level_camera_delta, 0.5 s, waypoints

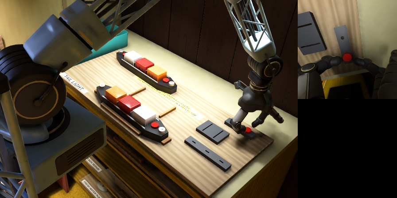R 396 777 889, 4 100 1, 89 -4 45, 33, tips 0 -29 158, 30 124 157, 0 27 160, -30 124 157. Base. Camera 827, 2 60 80, 100 -4 0

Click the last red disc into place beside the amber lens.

R500508500500500501486t500506500i500500500m500491500r500500500 B500500500
